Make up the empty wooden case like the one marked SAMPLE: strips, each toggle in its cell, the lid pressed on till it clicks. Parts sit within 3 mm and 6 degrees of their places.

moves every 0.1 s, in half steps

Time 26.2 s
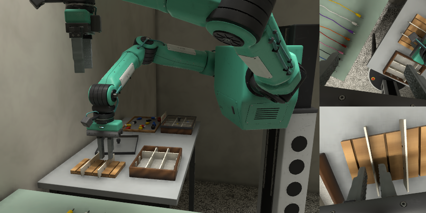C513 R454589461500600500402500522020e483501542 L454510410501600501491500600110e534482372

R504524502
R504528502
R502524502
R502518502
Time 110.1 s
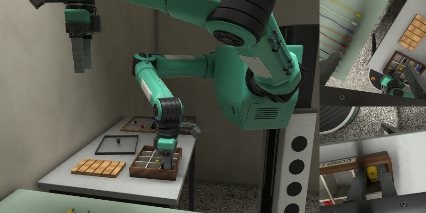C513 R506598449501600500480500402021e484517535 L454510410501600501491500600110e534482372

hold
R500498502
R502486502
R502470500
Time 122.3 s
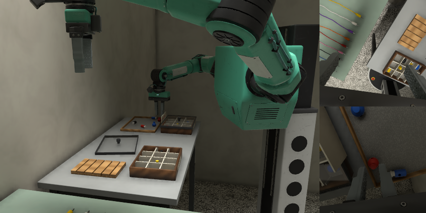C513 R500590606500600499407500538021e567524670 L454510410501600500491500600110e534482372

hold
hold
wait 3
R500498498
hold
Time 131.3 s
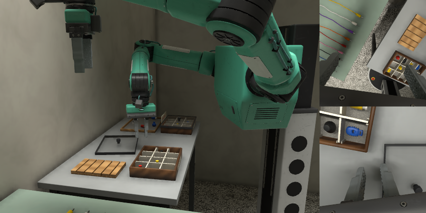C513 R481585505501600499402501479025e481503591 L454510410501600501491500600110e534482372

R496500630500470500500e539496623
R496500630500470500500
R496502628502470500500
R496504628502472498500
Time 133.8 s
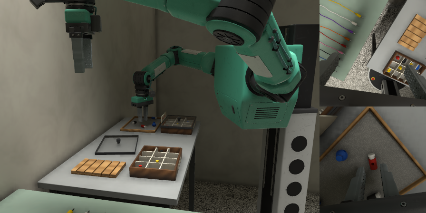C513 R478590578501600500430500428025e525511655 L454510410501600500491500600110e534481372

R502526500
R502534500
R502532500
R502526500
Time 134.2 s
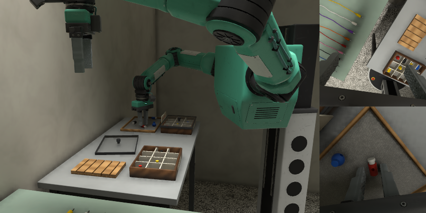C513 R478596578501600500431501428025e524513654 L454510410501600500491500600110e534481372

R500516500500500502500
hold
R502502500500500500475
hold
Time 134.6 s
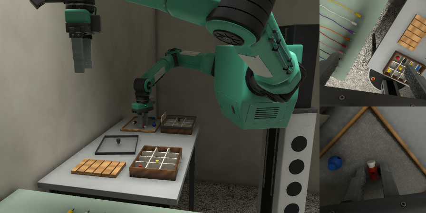C513 R478598578500600500431500428021e523514654 L454510410501600500491500600110e534481372

hold
hold
R502496500
R502488500
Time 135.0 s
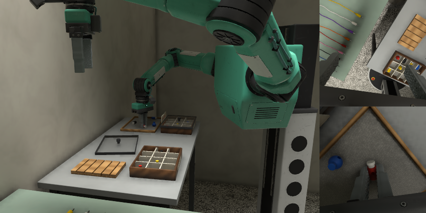C513 R478598578500600500431500428013e523514654 L454510410501600500491500600110e534481372

R502476500
R502466500
R502462496500502500500
R505464480500512500500e492482493
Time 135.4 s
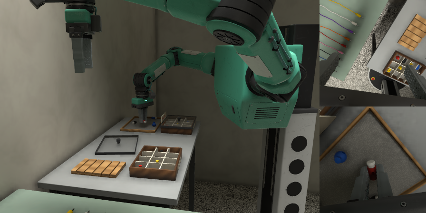C513 R478591578500600500430500429013e525512655 L454510410501600500491500600110e534481372

R511470461500524500500e475476480
R517476433500540500500
R525480410500556500500
R530486392500566500500
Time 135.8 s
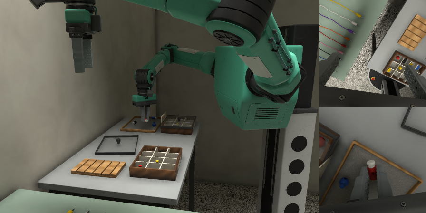C513 R482586562500600500410501455013e516507648 L454510410501600500491500600110e534482372

R531488382500572502500e414480417
R533490378498576502500e415476403
R533492378498576500500e419480398
R533494378498576500500e424486388
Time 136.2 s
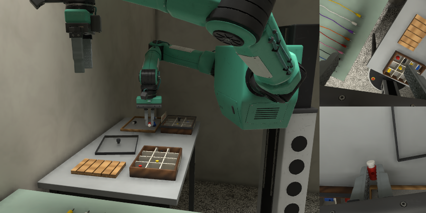C513 R489584537500600500400500508013e498503628 L454510410501600500491500600110e534482372

R533496378498578500500e431490379
R531498378498578502500e439492373
R533500378498578502500e449492372
R533500378498576502500
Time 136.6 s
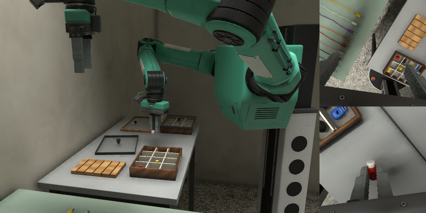C513 R496584511500600500421500561013e485500602 L454510410501600500491500600110e534482372

R533500380500576500500
R533502380500576500500
R533504380498578500500
R533506378498578502500e495500373
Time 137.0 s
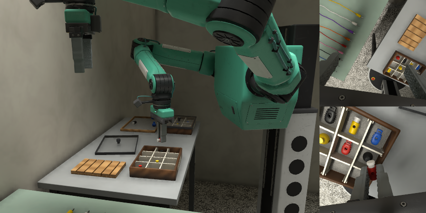C513 R503584485501600500465500594013e479501573 L454510410501600500491500600110e534482372

R531508384498574502500e505500374
R528508396498566502500e510506392
R525510414498556500500e513510413
R517514437498542500500
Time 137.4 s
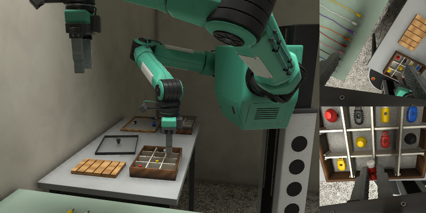C513 R508586464500600500510500600013e481502549 L454510410501600500491500600110e534482372

R511514459498528500500
R507510481498514500500
hold
hold
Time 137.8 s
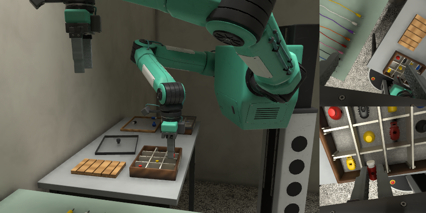C513 R509588460501600500519500598013e482503544 L454510410501600501491500600110e534482372

hold
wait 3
R500500504
hold
hold
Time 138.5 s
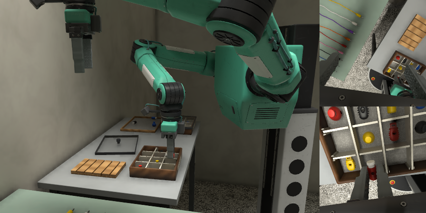C513 R509588460501600500519500598013e482503544 L454510410501600501491500600110e534482372

hold
R502510502
R502520504
R502530504
R502534502
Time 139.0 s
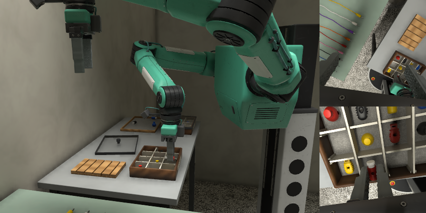C513 R509592460501600500519500598013e482505544 L454510410501600501491500600110e534482372

R502532500
R502526502
R502518502
R500512502
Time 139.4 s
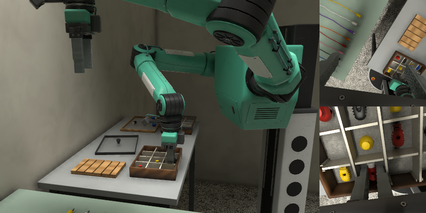C513 R509598460501600500519500598013e482509543 L454510410501600501491500600110e534482372

hold
R500502502500500500510
R502500502500500500505
hold
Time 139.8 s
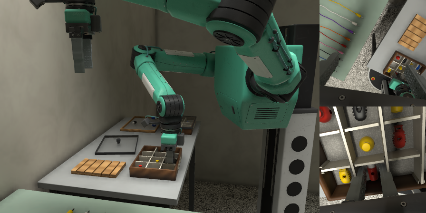C513 R509598460501600500519500598021e482509543 L454510410501600501491500600110e534482372

hold
hold
hold
R500496500
R500480500
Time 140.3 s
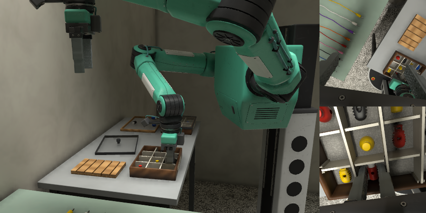C513 R509598460501600500519500598018e482509543 L454510410501600501491500600110e534482372

R502462502
R502446502
R504438504
R501444518500494500500
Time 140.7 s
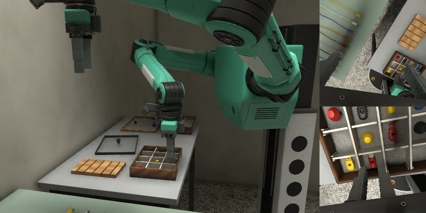C513 R509586461501600500518500598018e482503545 L454510410501600501491500600110e534482372

R497458540500486500503
R491468572500474500500
R489474597500462500500
R487480617500454500500
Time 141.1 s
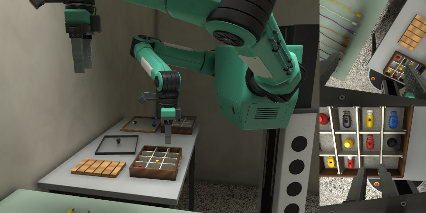C513 R507580477500600499496501600021e480498559 L454510410501600501491500600110e534482372

R487484625502452500500
R484490629502450500500e508490633
R484494631500450500500e518496638
R484496633500450498500e527504642
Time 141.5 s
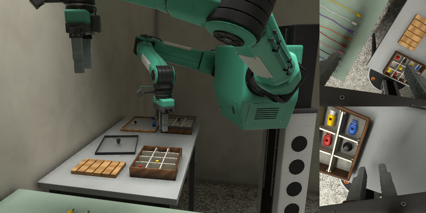C513 R503577504500600499461501592021e482497587 L454510410501600501491499600110e534482372

R484498633502448498500e537510643
R484502631502448500500e550512640
R484504631502450500500e563512643
R486504631500450500500e578518640
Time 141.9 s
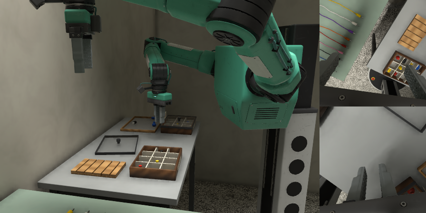C513 R499578532501600499430501571021e492499618 L454510410501600501491500600110e534482372

R486508631500450500500e588526633
R484510629502450500500e595528621
R484514629502450500500e606530612
R484520629502450500500
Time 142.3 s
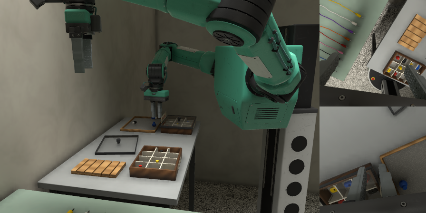C513 R496580559500600499409501541021e513505645 L454510410501600500491500600110e534482372

R484526627502452500500
R486532613502456500500
R489534593502464500500
R493536564502476500500
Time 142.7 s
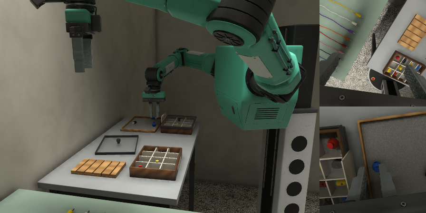C513 R493586581500600500401501513021e535514660 L454510410501600500491500600110e534482372

R497534536502486500500
R499522514
hold
R500500500500500502500
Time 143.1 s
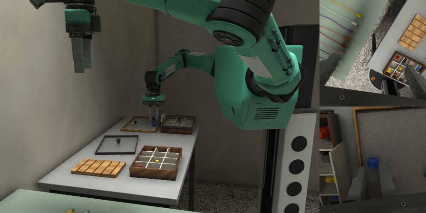C513 R492590584500600500400500509021e538516662 L454510410501600500491500600110e534482372

R502500500
hold
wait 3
R500500498
hold
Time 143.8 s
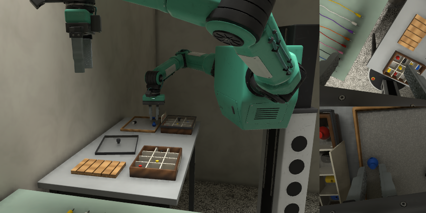C513 R492590583500600500400500509021e538516662 L454510410501600500491500600110e534482372

hold
hold
R504512500e496498498
R504522500e496496500
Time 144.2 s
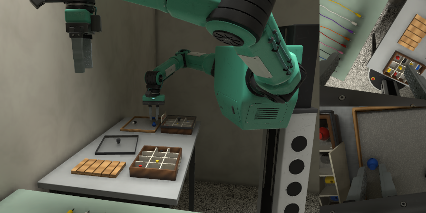C513 R492591583500600500400500509021e538516662 L454510410501600500491500600110e534482372

R502522500500500502500
R502516500
R502508500
R502502500500500500479
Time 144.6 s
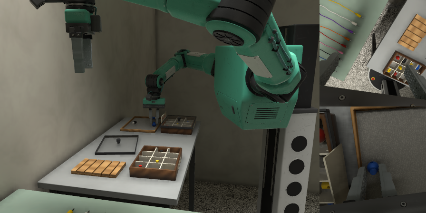C513 R493595583499600500400499509021e537516662 L454510410501600500491500600110e534482372

hold
hold
hold
R500498500
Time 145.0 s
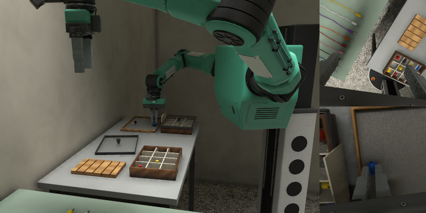C513 R493594583499600500400499509009e537516662 L454510410501600500491500600110e534482372

R500484500
R502468500
R502452500
R502446496
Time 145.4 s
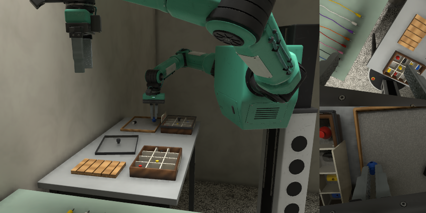C513 R492587583499600500400499509009e539515662 L454510410501600500491500600110e534482372

R503450482
R507458460500502500500
R513466431e438466467
R515472403500502500500e410458447
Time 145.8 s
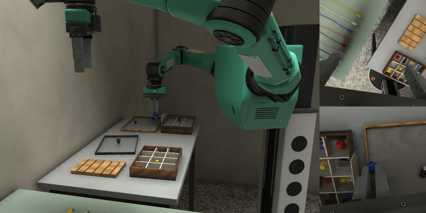C513 R494578573499600500400499510009e533510659 L454510410501600500491500600110e534482372

R519478381500504500500e389456427
R522484373e383458407
R522488369498504500500e386460393
R522492369e393468380
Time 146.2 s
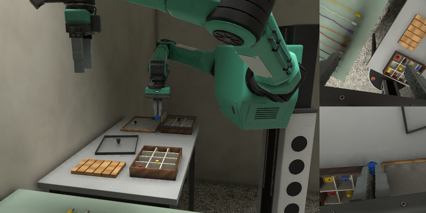C513 R498575546499600501401499513009e508501640 L454510410501600500491500600110e534482372

R522496367498504500500e401474370
R522498369498504500500e414480363
R522500369498504500500e426486360
R522504367498504500500e437494355
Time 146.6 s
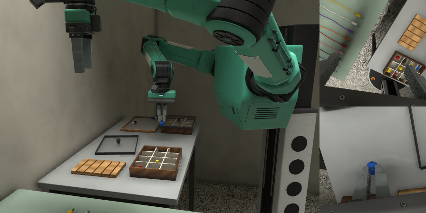C513 R503575518500600501401500515009e489496610 L454510410501600500491500600110e534482372

R522508367e451498356
R522510369498504500500
R522512369498504500500
R520516373498504500500
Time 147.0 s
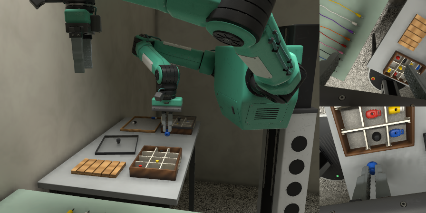C513 R508577491500600501402500518009e481497579 L454510410501600500491500600110e534482372

R517522385
R513528405498502500500e499520402
R509530434
R505530462498502500500
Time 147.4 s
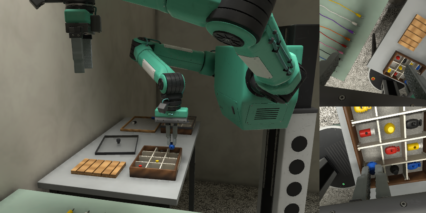C513 R511583473501600501402501519009e480501557 L454510410501600501491500600110e534482372

R501520484
hold
hold
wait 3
R502500504
